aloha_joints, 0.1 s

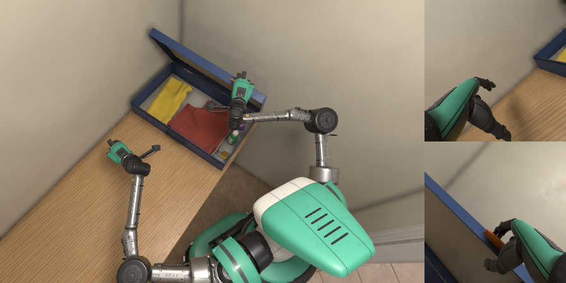R joints 129 30 -105 98 38 -112 92, 595 -205 417, 42 -54 -73, 52 -51 68, 53, tips 15 13 125, 23 80 125, 7 80 125, -10 40 66, -21 39 60. L joints 92 62 -77 98 47 -63 55, 645 322 224, 26 5 -96, -94 -21 -27, 96, tips 15 12 123, 24 -106 124, 6 -106 125, -10 -41 66, -21 -39 59. Torso joints 236. Base. Camera 160 363 1265, 29 -35 -89, -55 -82 14
[1.600, 1.091, -1.352, 1.709, 0.828, -1.100, 0.966, 1.00, 0.015, 0.012, 0.123, 0.024, -0.106, 0.124, 0.006, -0.106, 0.125, -0.010, -0.041, 0.066, -0.021, -0.039, 0.059, 2.253, 0.520, -1.830, 1.716, 0.668, -1.959, 1.612, 0.55, 0.015, 0.013, 0.125, 0.023, 0.080, 0.125, 0.007, 0.080, 0.125, -0.010, 0.040, 0.066, -0.021, 0.039, 0.060, 0.236, 0.000, 0.000, 0.000]

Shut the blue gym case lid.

[1.600, 1.091, -1.352, 1.709, 0.828, -1.099, 0.966, 1.00, 0.015, 0.012, 0.123, 0.024, -0.106, 0.125, 0.006, -0.106, 0.125, -0.010, -0.041, 0.066, -0.021, -0.039, 0.059, 2.235, 0.505, -1.821, 1.770, 0.659, -1.972, 1.635, 0.54, 0.015, 0.013, 0.125, 0.023, 0.079, 0.125, 0.007, 0.081, 0.125, -0.010, 0.040, 0.066, -0.021, 0.039, 0.059, 0.236, 0.000, 0.000, 0.000]
